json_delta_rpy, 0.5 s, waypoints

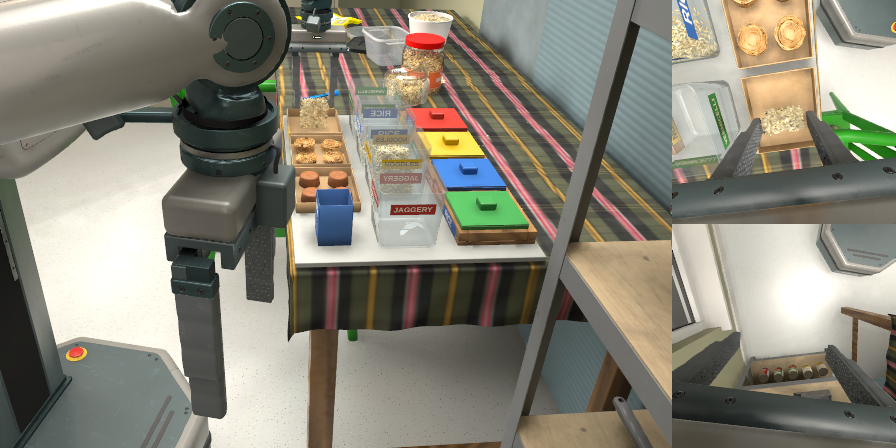R 547 -441 245, 0 0 -100, 0 100 0, 128. L 419 524 84, -1 1 -100, -96 -27 1, 66. Base. Camera 682 -825 607, -12 84 -52, 98 17 4

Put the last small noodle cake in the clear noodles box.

{"right": {"position": {"x": 0.1, "y": 0.0, "z": -0.1}}, "left": {"position": {"x": 0.9, "y": -0.9, "z": 9.6}, "rotation": {"roll": -0.1, "pitch": -0.2, "yaw": 0.0}, "grip": 0.48}}
